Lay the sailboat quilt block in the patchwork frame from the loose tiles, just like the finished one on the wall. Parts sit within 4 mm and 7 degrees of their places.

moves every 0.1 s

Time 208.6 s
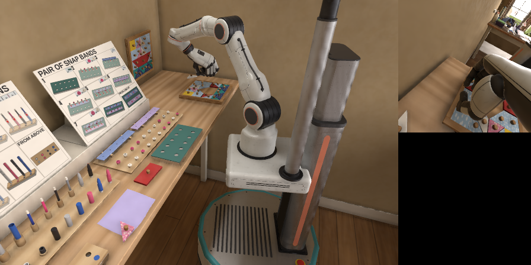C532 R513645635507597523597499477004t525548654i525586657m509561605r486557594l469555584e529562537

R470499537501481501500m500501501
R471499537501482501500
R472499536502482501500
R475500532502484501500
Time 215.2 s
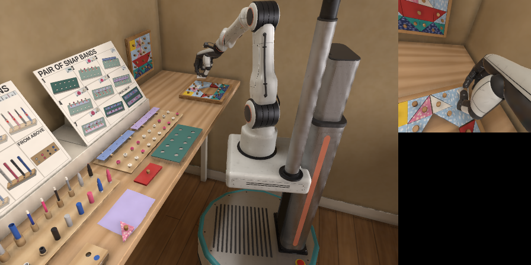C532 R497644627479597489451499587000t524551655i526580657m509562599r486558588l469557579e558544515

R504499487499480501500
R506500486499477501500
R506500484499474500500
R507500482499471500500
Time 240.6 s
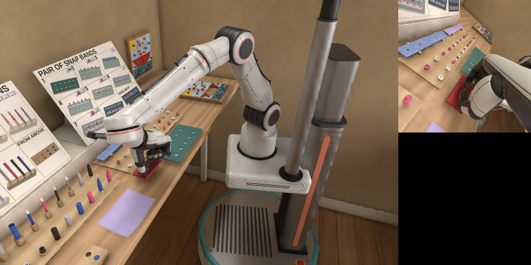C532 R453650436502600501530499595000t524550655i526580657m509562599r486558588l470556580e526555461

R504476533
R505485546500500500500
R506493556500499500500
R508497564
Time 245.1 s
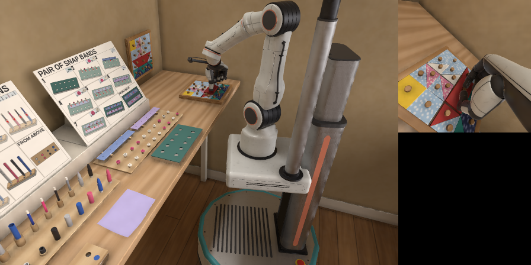C532 R515653602502600500523499597000t524550655i526580657m509562599r486558588l470556580e565541487

R501504499
R501502499
R500501500
R500501500
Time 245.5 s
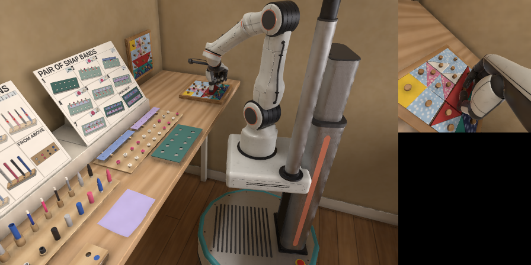C532 R515654602502600500523499597000t524550655i526580657m509562599r486558588l470556580e565541487

R500501500
hold
hold
hold
Rt500501499i500499499
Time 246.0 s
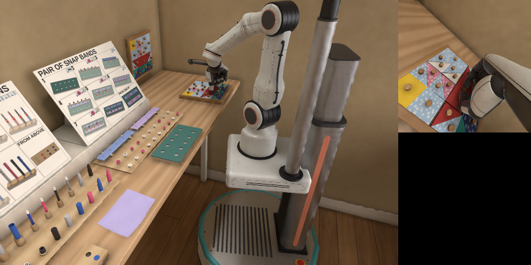C532 R515655602502600500523499597000t524550655i526580657m509562599r486558588l470556580e565541487

Rt499500500i500499500
Rt500499500i500501500
Rt500498500i500502500
Rt501497500i500503500
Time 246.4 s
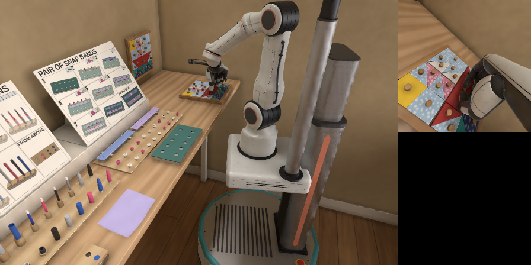C532 R515655602502600500523499597001t524549655i526581657m509562599r486558588l470556580e565541487

Rt500497500i499503500
Rt500499500i499504500m500500502r500499502l500500502
Rt500501500m500500503r500500503
Rm500500503l500500502
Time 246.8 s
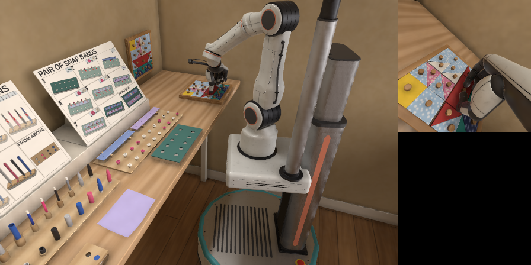C532 R515655602502600500523499597005t524547655i525586657m509562601r486558590l469556582e565541487

Rm500500503r499500503l500500502
R500496500m500500503
R500490500m500500503r500499502l501500502
R501481500r500499502l501499501
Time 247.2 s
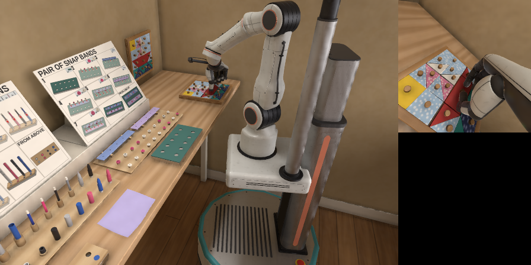C532 R515652602502600500523499597005t524548655i525586657m509561605r486557593l470556584e566541486

R503471500l501499501
R508463502
R513458504
R517459505500500500500
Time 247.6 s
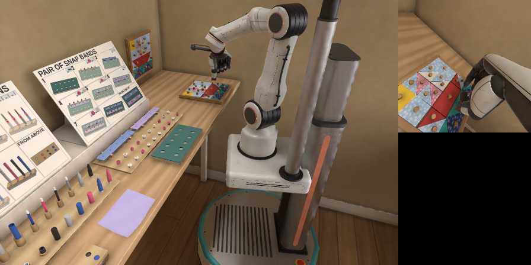C532 R519638603502600501523499597005t524548655i525586657m509561605r486557594l470555585e569542480

R518463505
R515472505
R510482504
R506491502
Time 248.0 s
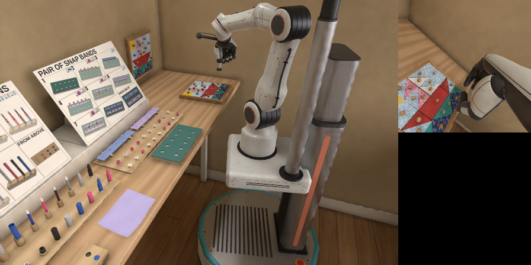C532 R525625605501600501523499597005t524548655i525586657m509561605r486557594l470555585e570543475

hold
hold
hold
hold
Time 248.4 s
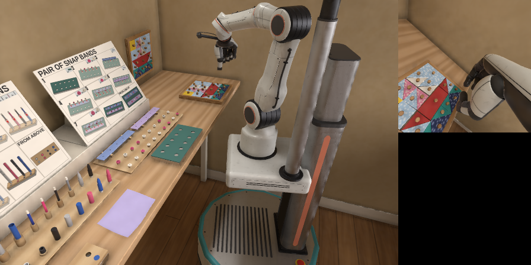C532 R526625605502600501523499597005t524548655i525586657m509561605r486557594l470555585e570543475

hold
hold
hold
hold
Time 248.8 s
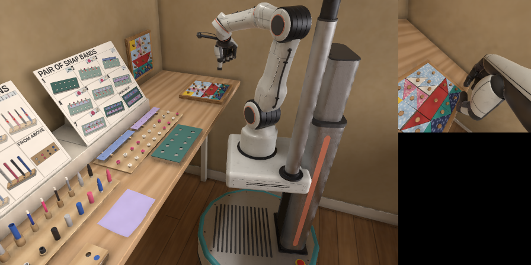C532 R526625605502600501523499597005t524548655i525586657m509561605r486557594l470555585e570543475

hold
hold
hold
R500499500
done
